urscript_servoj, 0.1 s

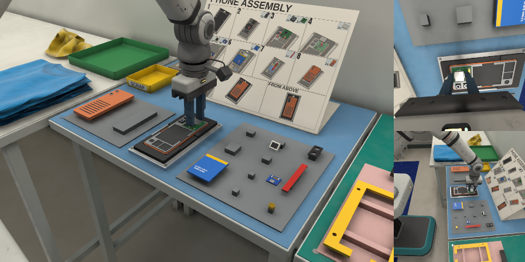R joints -12 45 93 1 42 96, 630 128 32, -1 1 -100, -99 -10 0, 28. Torso joints 487. Base. Camera 137 -374 450, 59 60 -54, 70 -71 -2
servoj([-0.2150, 0.7922, 1.6250, 0.0235, 0.7277, 1.6679])
rq_move(189)
set_torso([0.487])
set_base([0.000, 0.000, 0.0000])

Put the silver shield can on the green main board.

servoj([-0.2149, 0.7907, 1.6247, 0.0240, 0.7300, 1.6672])
rq_move(171)
